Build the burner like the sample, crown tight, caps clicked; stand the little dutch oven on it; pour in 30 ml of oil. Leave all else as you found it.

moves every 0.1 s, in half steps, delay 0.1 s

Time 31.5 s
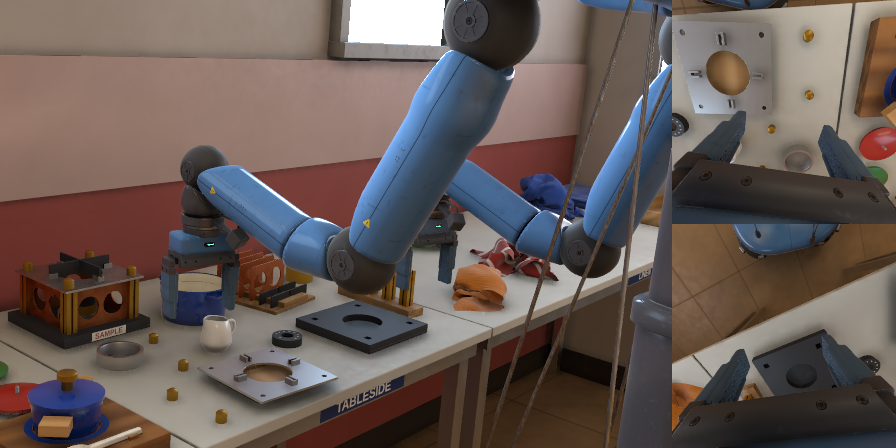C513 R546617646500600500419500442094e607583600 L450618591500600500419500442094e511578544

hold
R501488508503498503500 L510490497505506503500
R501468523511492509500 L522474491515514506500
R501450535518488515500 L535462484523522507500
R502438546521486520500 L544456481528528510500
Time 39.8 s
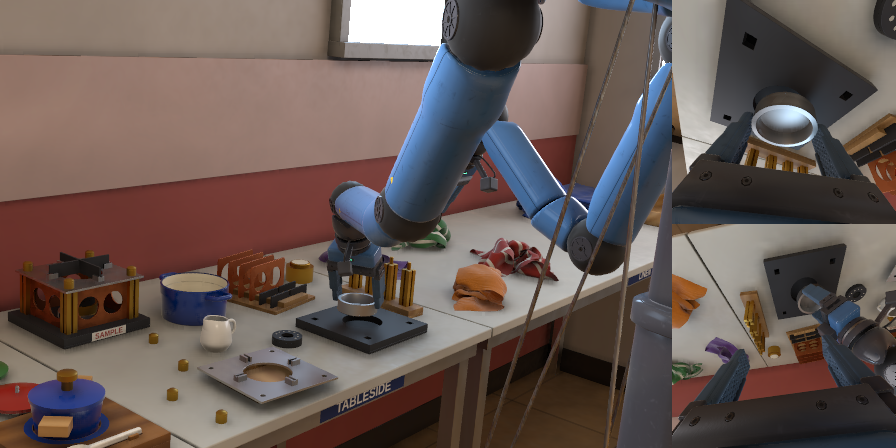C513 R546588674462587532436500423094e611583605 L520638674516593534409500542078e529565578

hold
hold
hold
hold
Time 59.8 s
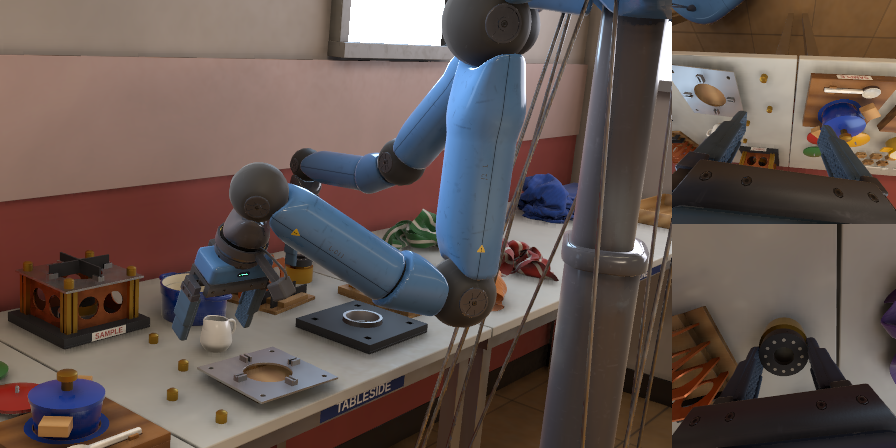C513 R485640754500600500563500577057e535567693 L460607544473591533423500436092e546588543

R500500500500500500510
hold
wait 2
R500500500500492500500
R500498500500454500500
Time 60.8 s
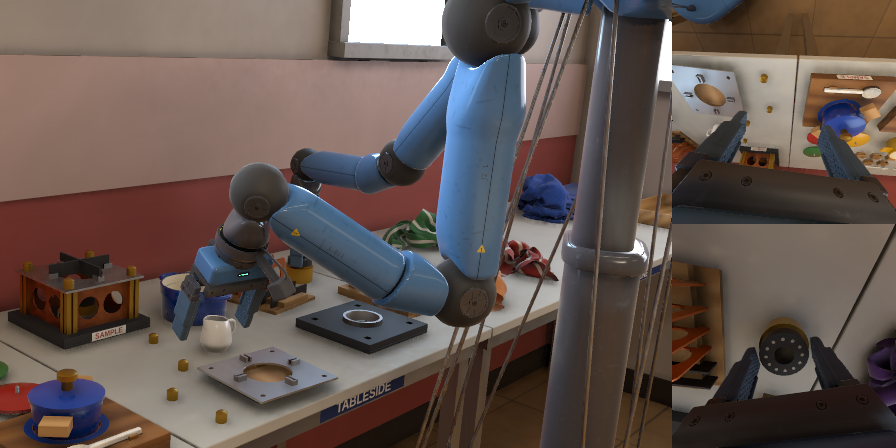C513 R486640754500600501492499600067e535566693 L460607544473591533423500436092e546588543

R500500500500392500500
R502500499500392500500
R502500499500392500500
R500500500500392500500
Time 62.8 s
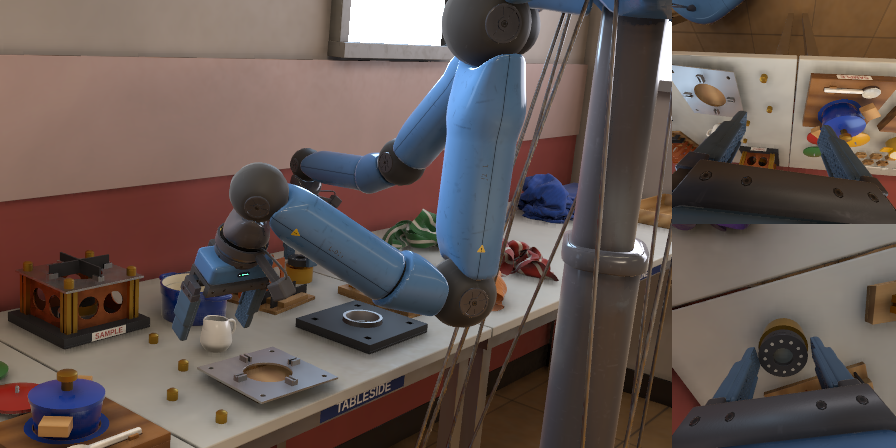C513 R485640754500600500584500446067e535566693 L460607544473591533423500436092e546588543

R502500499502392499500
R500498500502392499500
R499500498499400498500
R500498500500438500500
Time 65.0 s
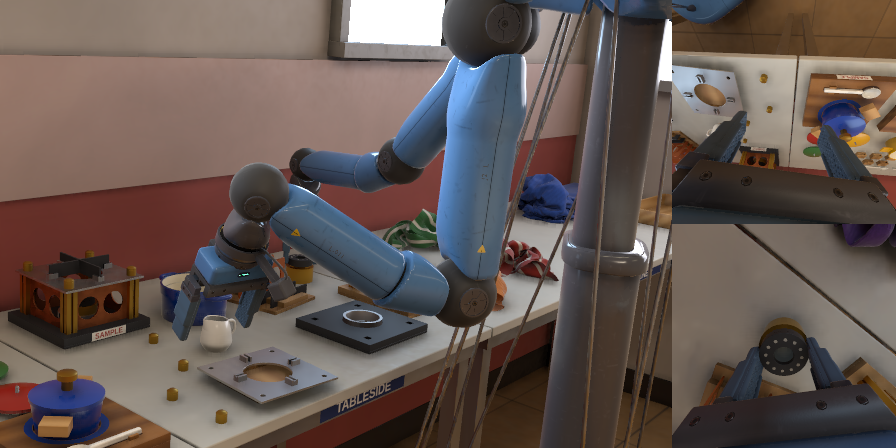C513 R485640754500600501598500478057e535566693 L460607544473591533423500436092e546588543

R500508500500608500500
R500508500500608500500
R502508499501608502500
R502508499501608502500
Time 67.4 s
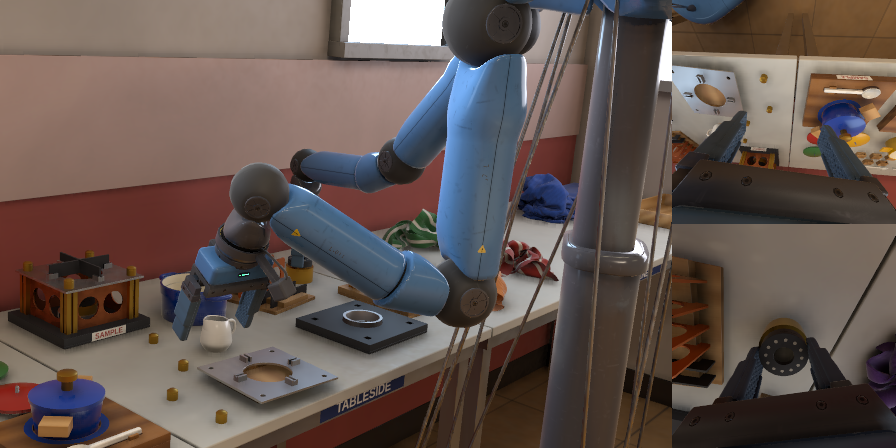C513 R485641754500600500548500588057e535566693 L460607544473591533423500436092e546588543

R500500500500562500500
R500498500500522500500
hold
hold
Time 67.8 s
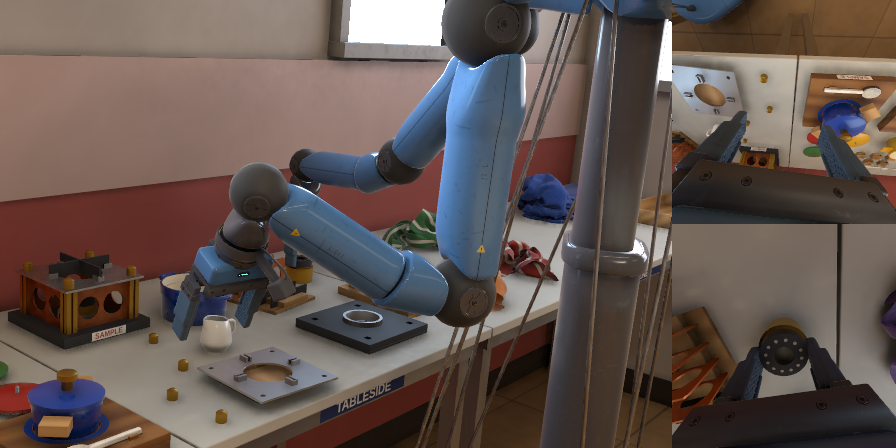C513 R485641754500600500563500577057e535566693 L460607544473591533423500436092e546588543

hold
hold
hold
R502498499
hold
hold
R500496500500500500510
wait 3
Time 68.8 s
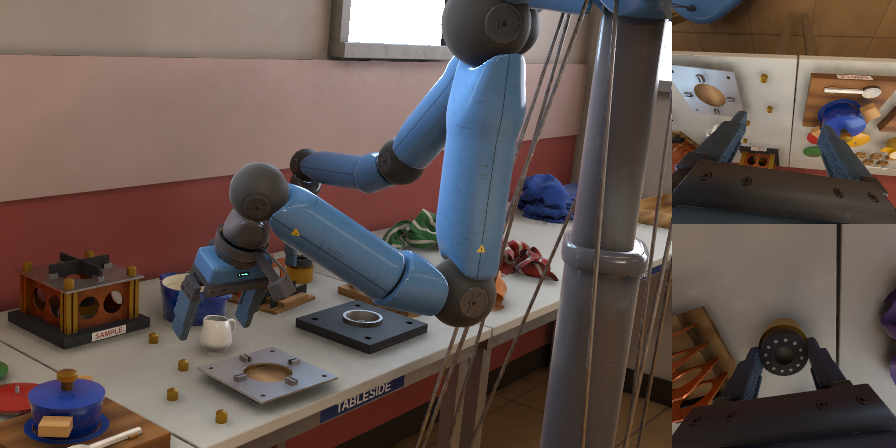C513 R485640754500600500563500577067e535566693 L460607544473591533423500436092e546588543

R502500499500492500500
R502502499500454500500
R500502500500412500500
R500500500500394500500
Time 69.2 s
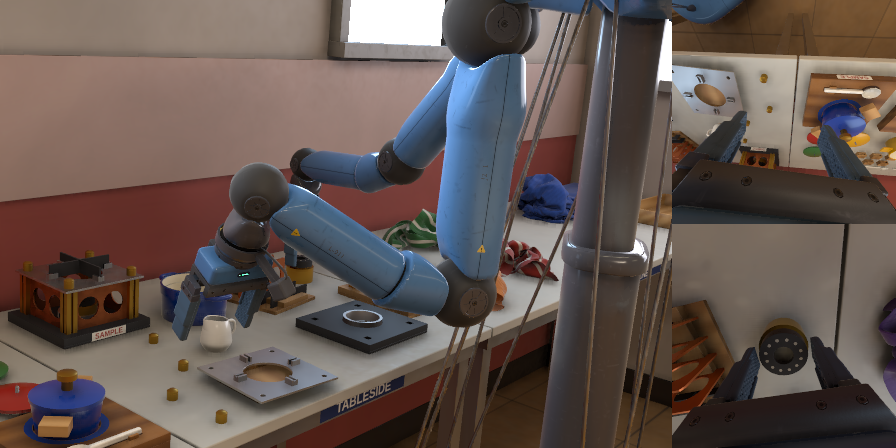C513 R486641754500600500533500595067e535566693 L460607544473591533423500436092e546588543

R500498500500392500500
R502500499500392500500
R500500500500392500500
R500500500500392500500
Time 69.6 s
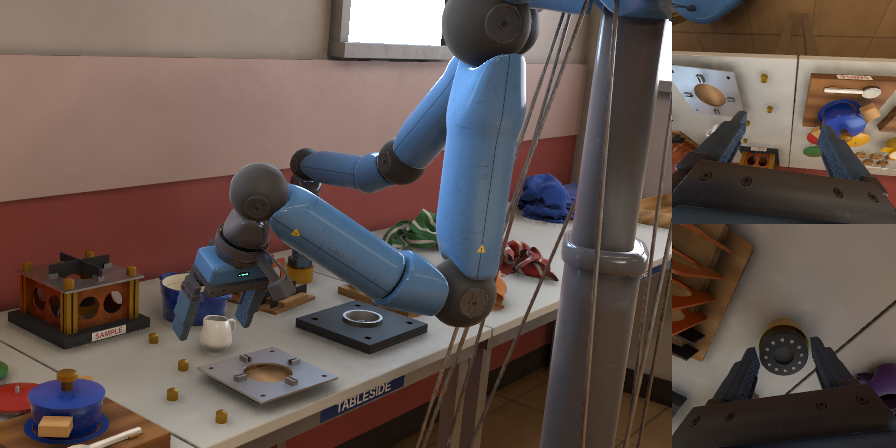C513 R486641754500600500462500592067e535566693 L460607544473591533423500436092e546588543

R500498500500392500500
R500500500500392500500
R500500500502392499500
R500498500502392499500
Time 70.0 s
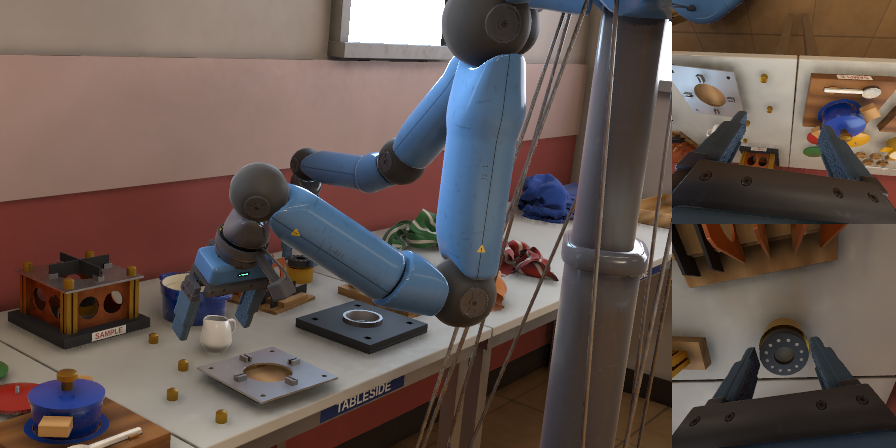C513 R486641754500600500406500534067e535566693 L460607544473591533423500436092e546588543

R501500497500392500500
R500500500499392498500
R500500500499392498500
R500498500500392500500
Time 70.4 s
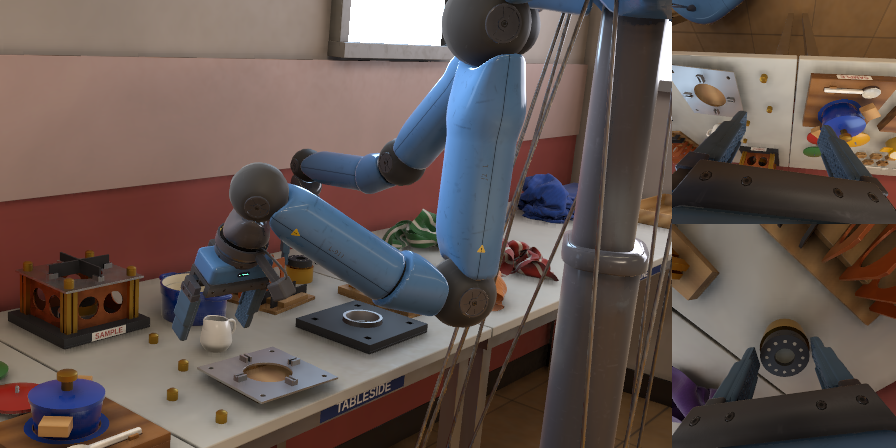C513 R486641754500600501412500453067e535566693 L460607544473591533423500436092e546588543

R502500499500392500500
R500500500500392500500
R500498500500392500500
R500498500500392500500
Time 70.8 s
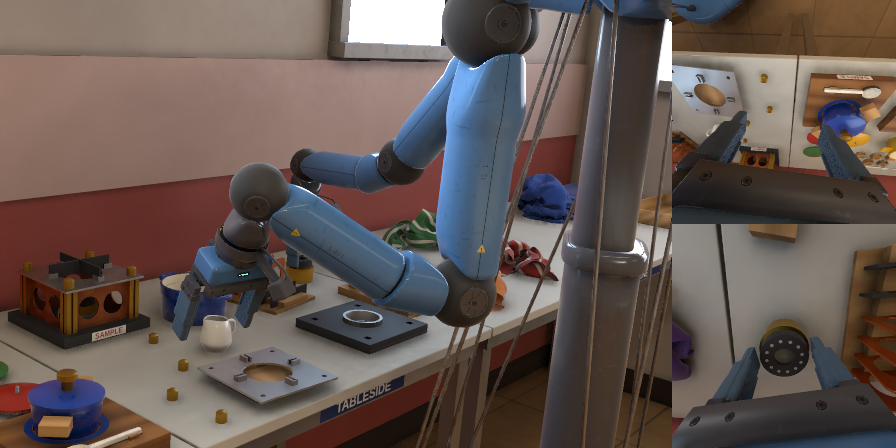C513 R486641754500600500475500403067e535566693 L460607544473591533423500436092e546588543

R500500500502392499500
R500500500502392499500
R500500500500392500500
R500498500500392500500
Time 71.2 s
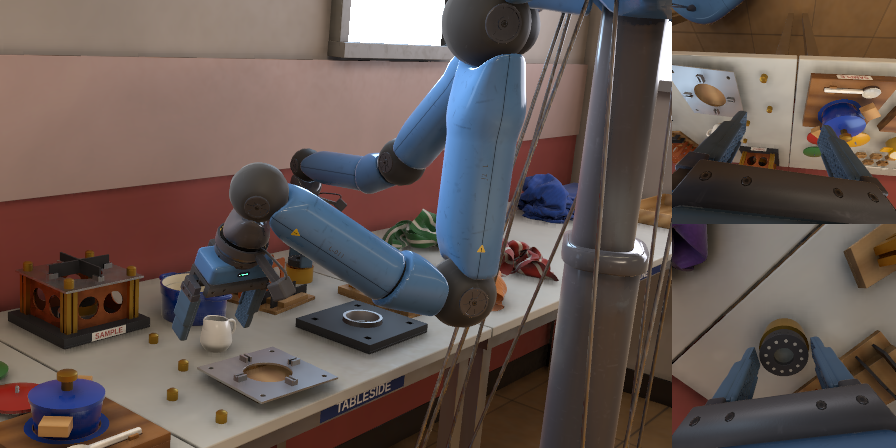C513 R486641754500600501555501417067e535566693 L460607544473591533423500436092e546588543

R502498499500392500500
R502500499501392497500
R500500500502392499500
R500500500500392500500
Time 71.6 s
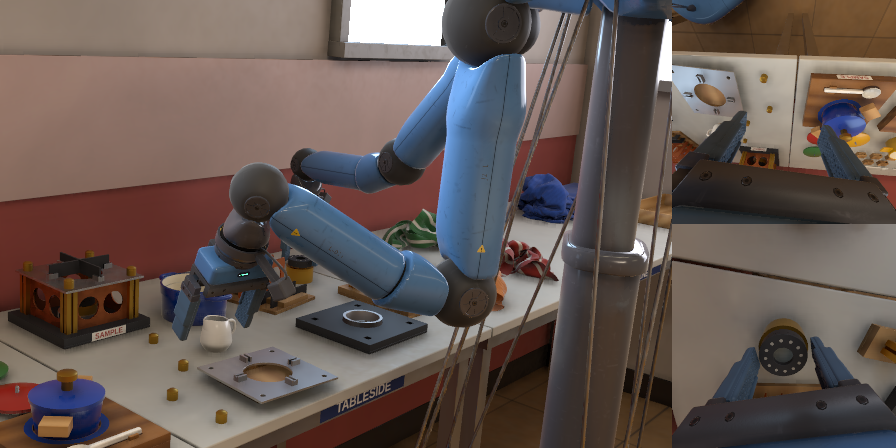C513 R486641754500600501599500485067e535567692 L460607544473591533423500436092e546588543

R500500500500400500500
R500498500500438500500
hold
R500500500
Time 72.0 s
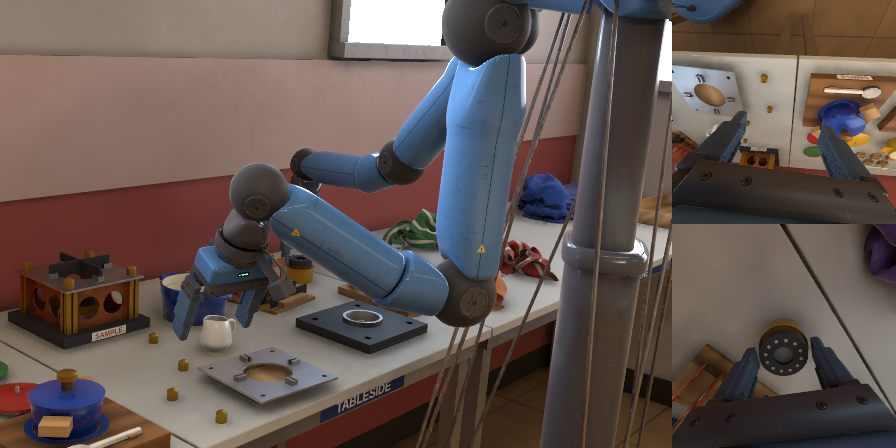C513 R486640754500600500591500542067e535567693 L460607544473591533423500436092e546588543

R500500500500500500460
R500500500500500500460
R500500500500500500460
hold
R500498500500500500460
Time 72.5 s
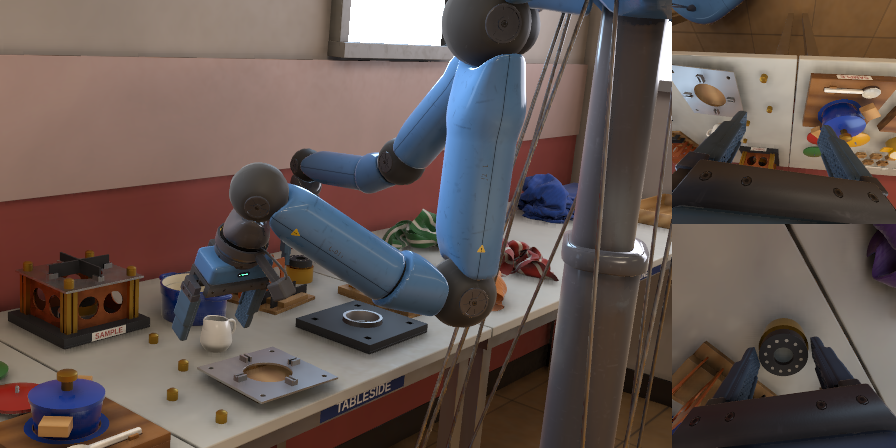C513 R486641754500600500591500542058e535566693 L460607544473591533423500436092e546588543

R500498500500500500490
R500498500500500500490
R500498500500500500490
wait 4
R500502500500546500500
R500504500500594500500
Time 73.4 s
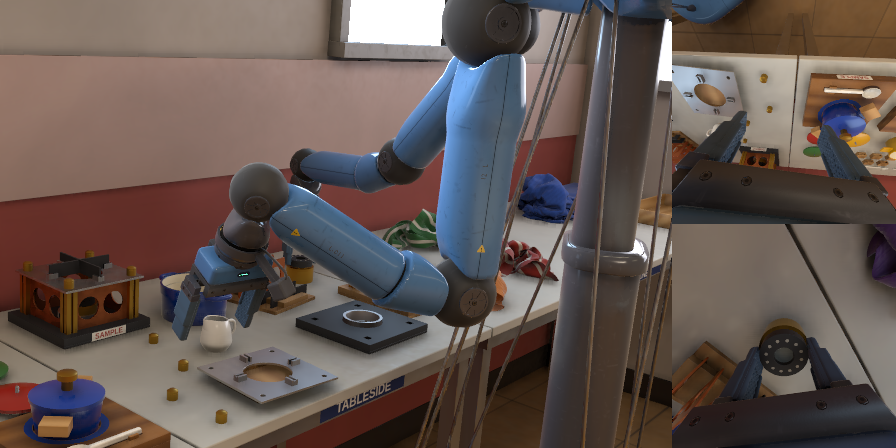C513 R485641754500600500596500529057e535566693 L460607544473591533423500436092e546588543

R501506497500608500500
R501506497500608500500
R501506497500608500500
R501506497501608502500
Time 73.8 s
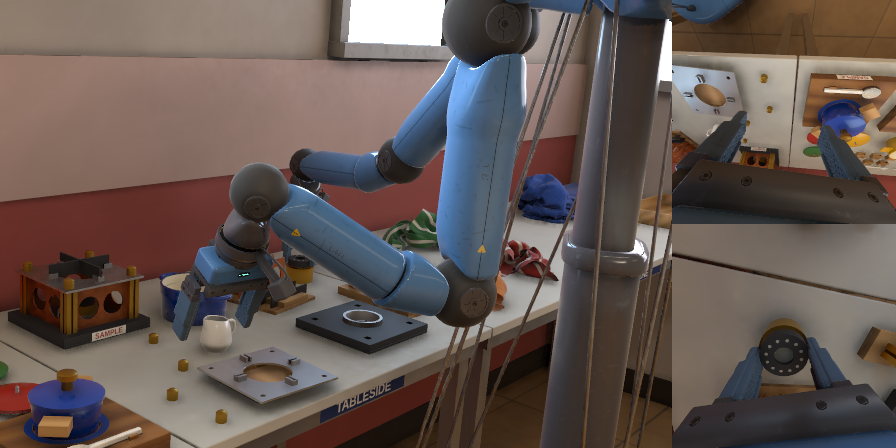C513 R485641754500600501586500449057e534566693 L460607544473591533423500436092e546588543

R501506497501608502500
R501506497498608501500
R501506497498608501500
R501506497500608500500
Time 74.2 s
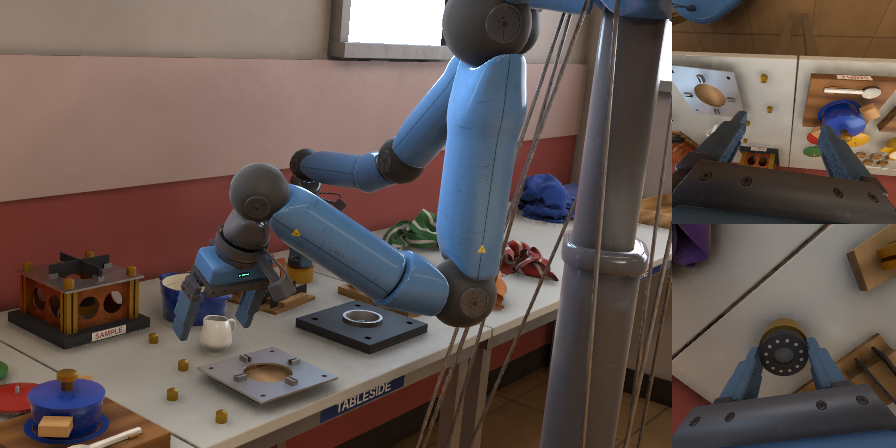C513 R486641754500600500510500400057e534566693 L460607544473591533423500436092e546588543

R501506497500608500500
R501506497501608502500
R499506498500608500500
R499506498500608500500
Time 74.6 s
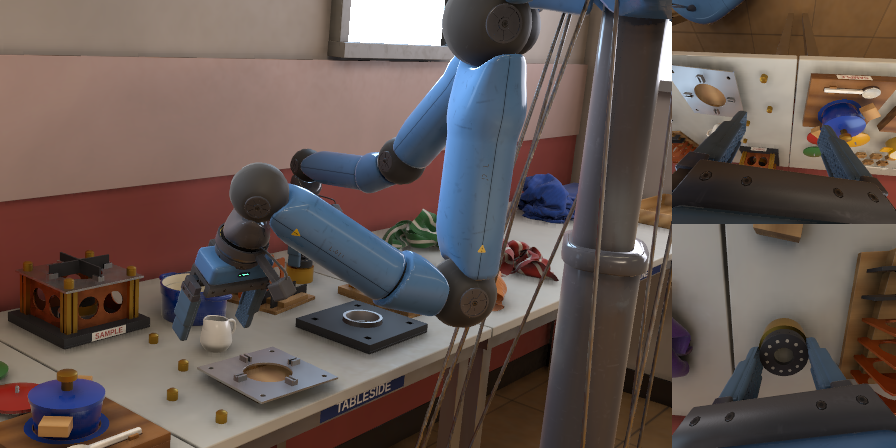C513 R486641754500600500433500426057e535566693 L460607544473591533423500436092e546588543

R499506498500610500500
R500506500500610500500
R500506500500608500500
R499506498500608500500
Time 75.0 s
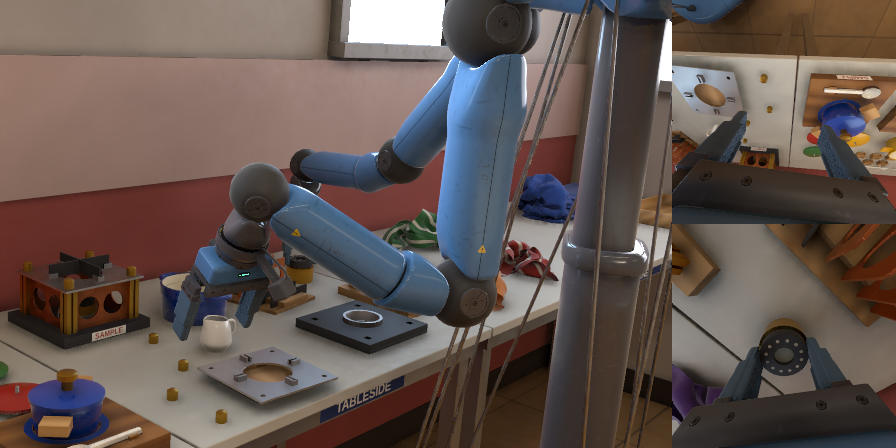C513 R486641754500600501401500490057e534566693 L460607544473591533423500436092e546588543

R499506498501608502500
R500506500501608502500
R500506500499608503500
R500506500501608502500
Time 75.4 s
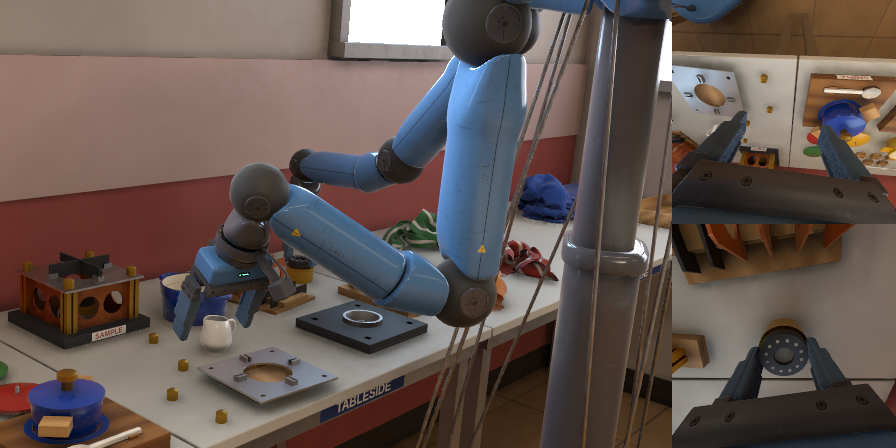C513 R486641754500600500426500567057e534566693 L460607544473591533423500436092e546588543

R500506500501608502500
R500506500501608502500
R500504500500608500500
R500502500500610500500
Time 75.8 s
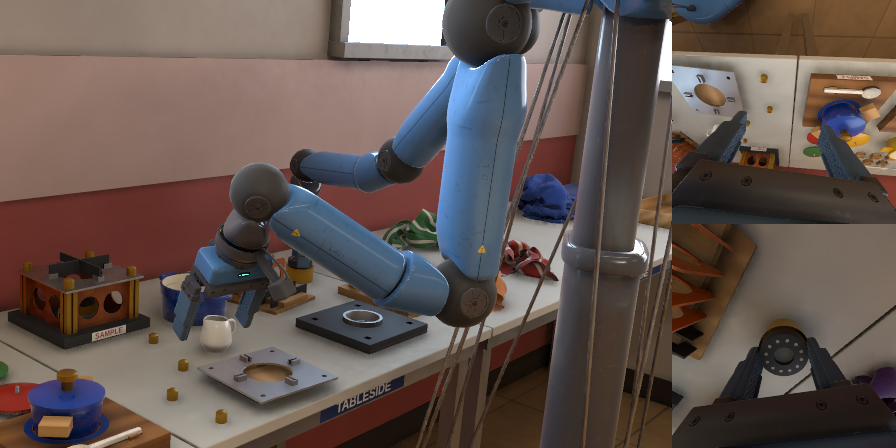C513 R486641754500600500499500600057e534566693 L460607544473591533423500436092e546588543

R500500500500608500500
R501498497500600500500
R501498497500562500500
R500498500500522500500
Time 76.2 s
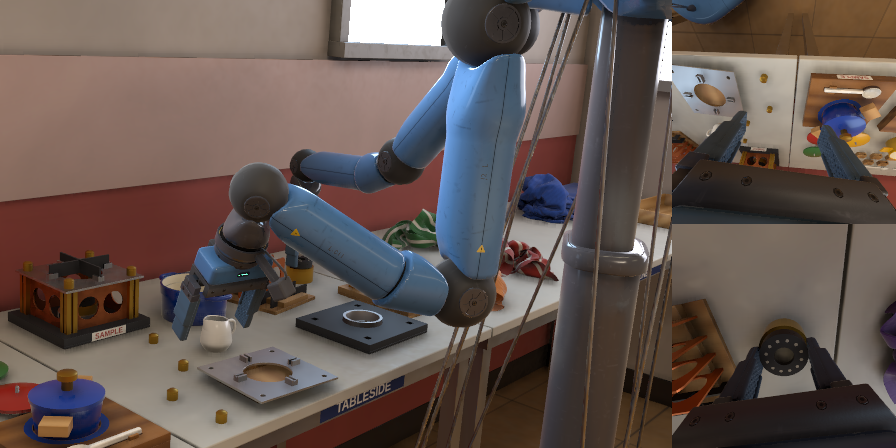C513 R486641754500600500562500578057e535566693 L460607544473591533423500436092e546588543

hold
hold
R498476494503478503500 L500498527505510509500
R496454489504456507500 L502496556508520518500
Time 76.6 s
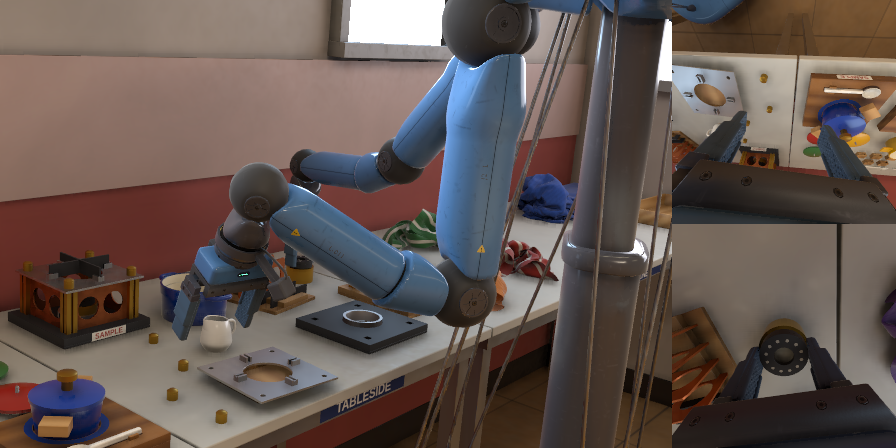C513 R485638753498600501554500584057e536568692 L460607548471589536420498440092e547588543

R497442484503440510500 L505496578511528528500
R498436480504430511500 L506494590515532533500
R496438474506426511500 L506492597516534535500
R494446468509424510500 L505492599516534535500
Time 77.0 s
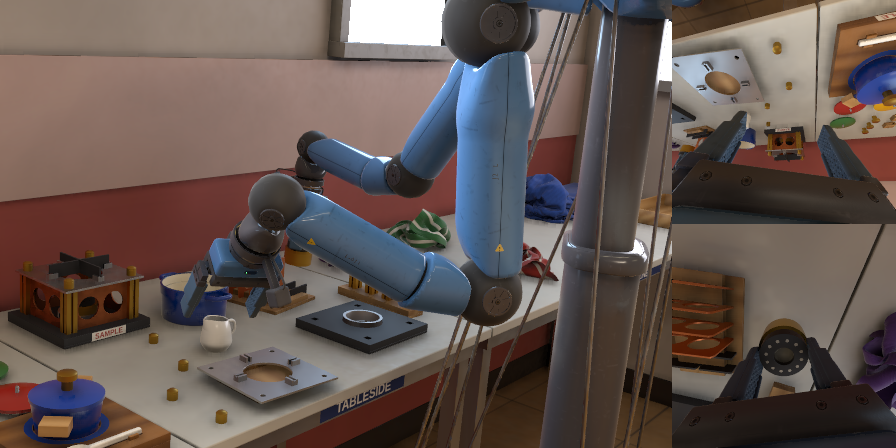C513 R485626749490599502511499599057e540573686 L461606566463578550411484458092e558587544

R489456461509424510500 L504494602516536535500
R490464455509428510500 L505494599517536534497
R489472453512428511500 L507494599517536532500
R491478453512426511500 L509492598516536535500
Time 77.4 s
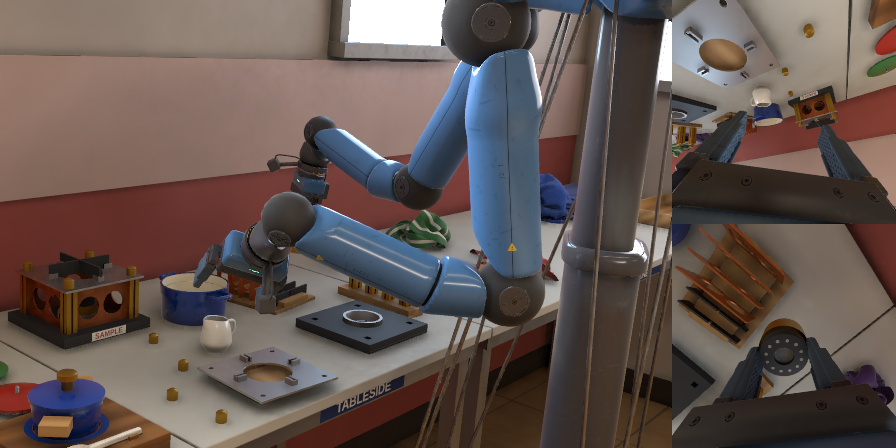C513 R482618740481598502456489589057e544577679 L462605588461561569409465480089e563586541

R491482448514426510500 L511490597516536535500
R490486444516428511500 L511492597517534534500
R489488440516428511500 L509492598517534534500
R488490437517426513500 L510492594515534533500
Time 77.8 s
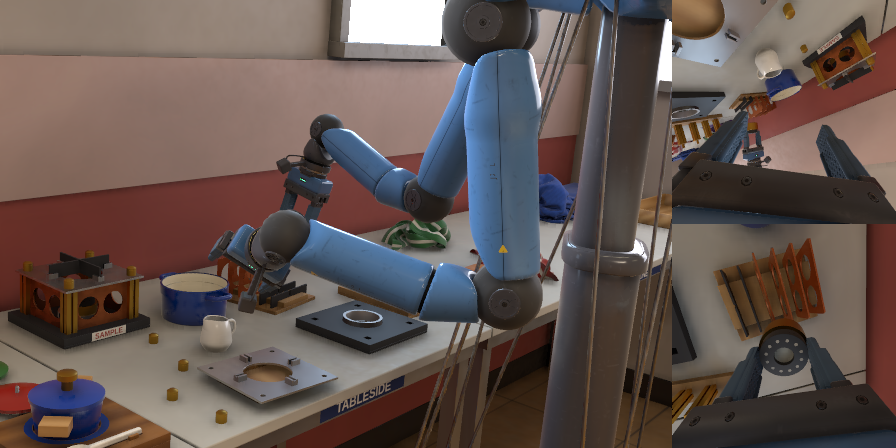C513 R480615727472596500417475550057e549581671 L464603610468542585418443498089e559586539

R489490434519426513500 L508494577511530528500
R490490436521428512500 L508494556509522520500
R490490436521430514500 L505496530506510511500
R490490436524430515500
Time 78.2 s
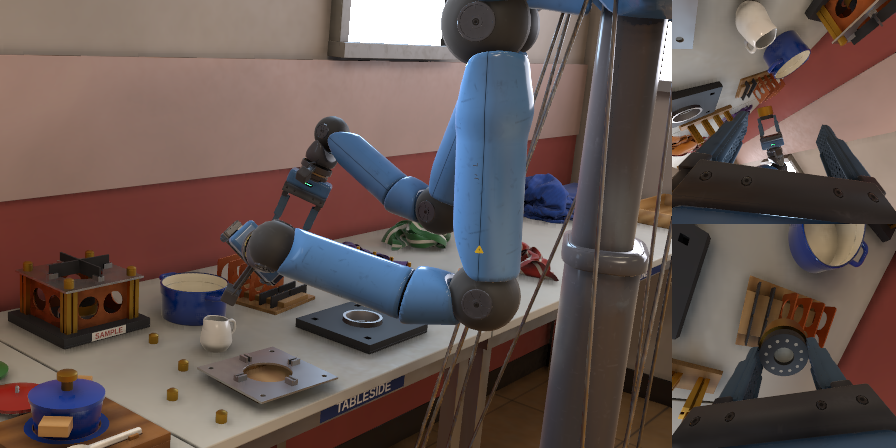C513 R478613713463593497407463494057e555585663 L465602623476532592428431506089e553587539

R489488434524428515500
R490488436526430515500 L499498498
R490488436526430517500
R490490436526432517500
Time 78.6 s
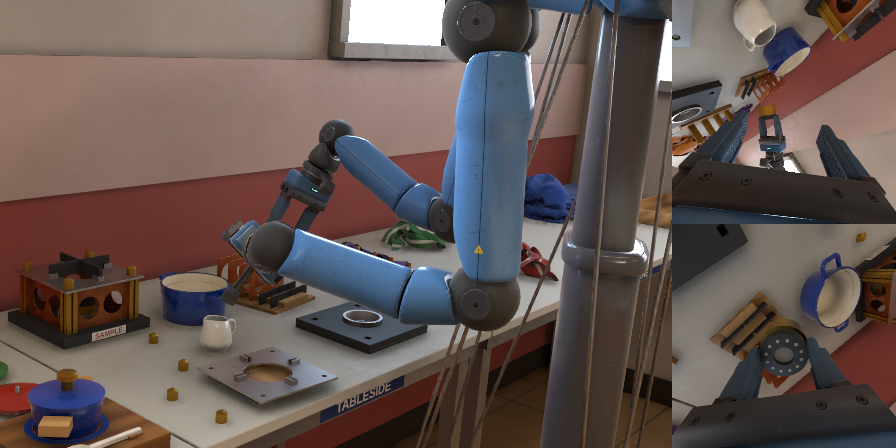C513 R475611698455589492431460440057e561586656 L465602623476532592428430506089e553587539

R490490436529432518500
R491488434530432520500
R491486434530434520500
R490488436531436519500
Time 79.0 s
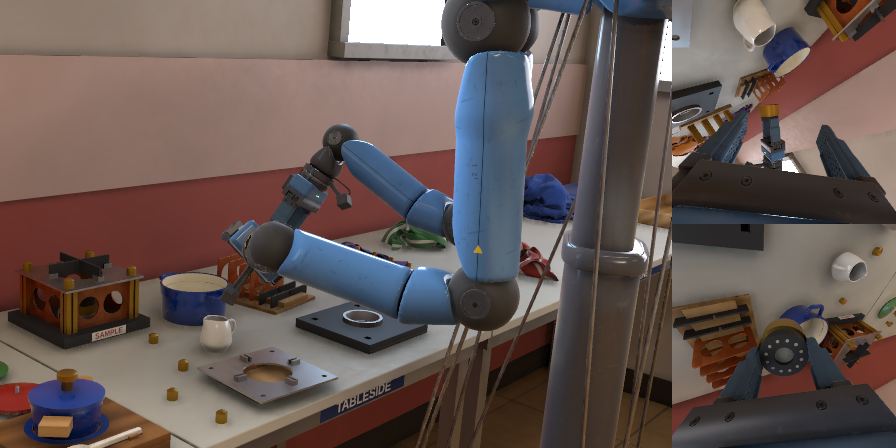C513 R473609684447584487477471407057e566587651 L465602623476532592428431506089e553587539

R490490436532436521500
R490490436533436523500
R492488435533436525500
R491488434533438525500
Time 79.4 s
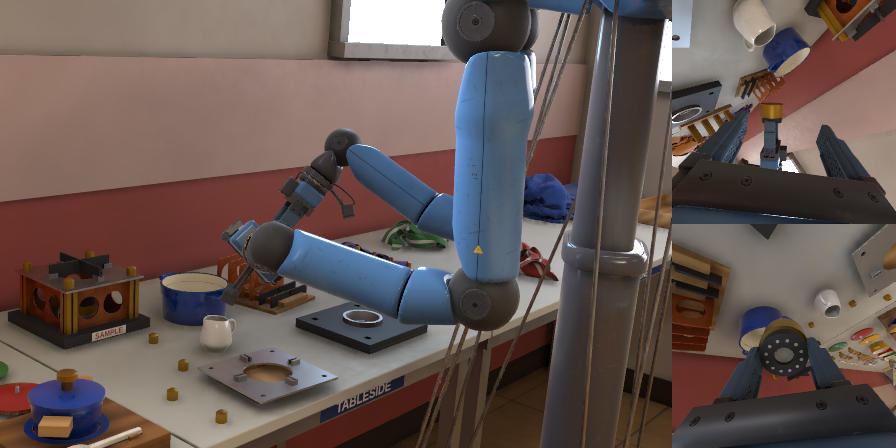C513 R470607668441578479534500406057e572588647 L465602623476532592428431506089e553587539

R491488434534438527500
R492488435535440529500
R492488435537442528500
R492488435537442528500
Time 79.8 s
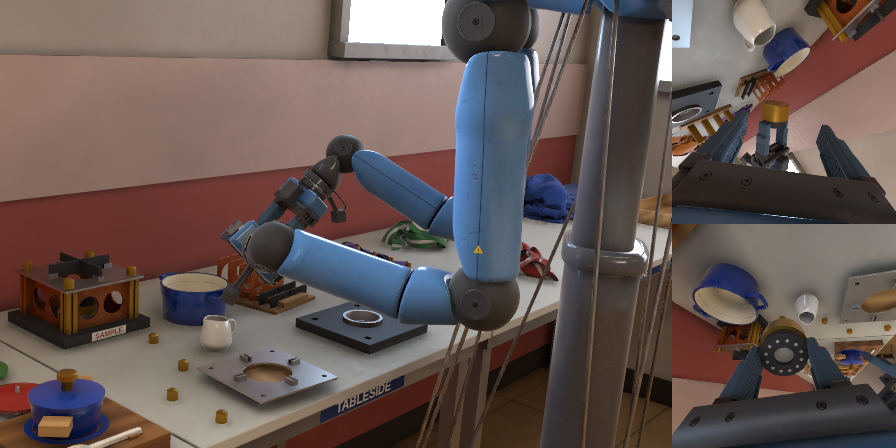C513 R468605653437572471568534435057e577587645 L465602623476532592428431506089e553587539

R492488435535442531500
R492488435536444532500
R493488441533450529500
R495490453527460525500
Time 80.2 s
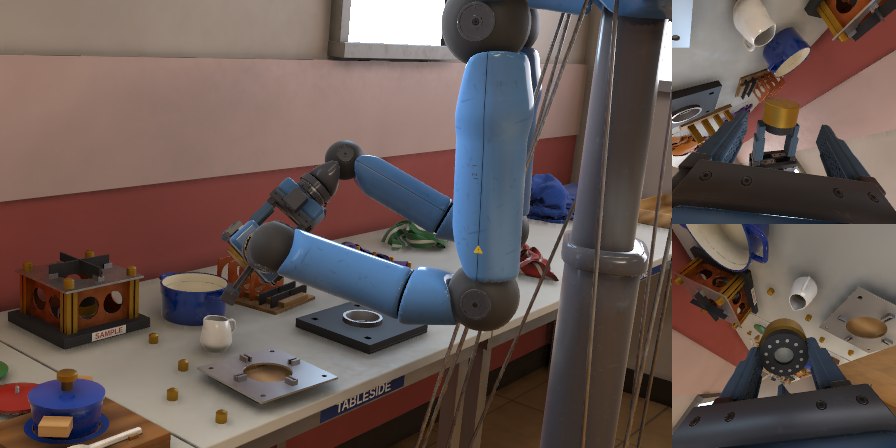C513 R466602639434566463575562478057e580587645 L465602623476532592428431506089e553587539

R498494473516476516500
hold
hold
hold
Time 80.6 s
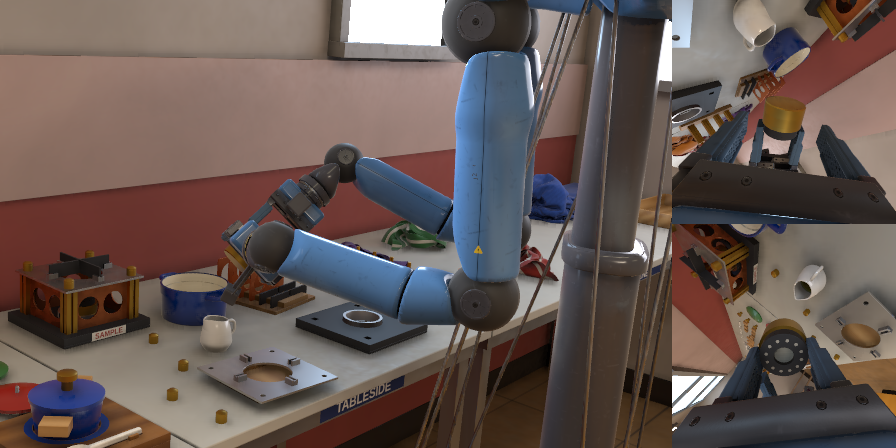C513 R466602637434564461573566486057e580587646 L465602623476532592428431506089e553587539

hold
L495506518
L492512539502502499500
L490514545
L489514544
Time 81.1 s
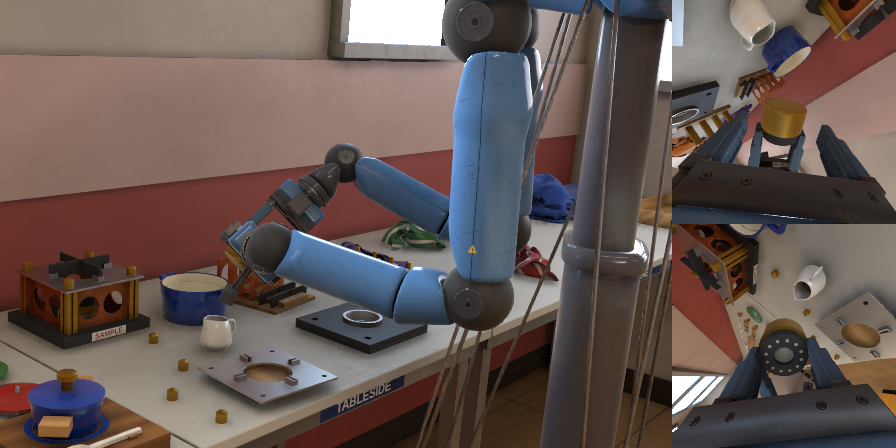C513 R466602637434565461573566486057e580587646 L464604630477531592428431506089e549587541

L492514540
L495512535
L498506520
hold
